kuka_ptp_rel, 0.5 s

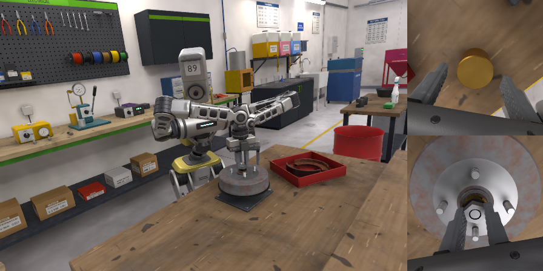R joints 122 11 -113 89 -57 76 81, 426 -3 145, 0 0 -100, 22 97 0, 25. L joints 111 47 -110 143 96 -76 51, 262 146 59, 0 -1 -100, -66 -76 0, 73. Torso joints 306. Base. Camera 1226 -518 567, -88 39 -28, 43 90 -10

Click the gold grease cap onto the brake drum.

R: PTP_REL {A1 7.74, A2 -4.37, A3 -10.21, A4 -0.21, A5 10.81, A6 -6.41, A7 56.49}
R: GRIP(0.1)
L: PTP_REL {A1 0.16, A2 -0.01, A3 0.14, A4 0.02, A5 0.26, A6 -0.08, A7 0.00}
SET_torso({t1 -1.0})
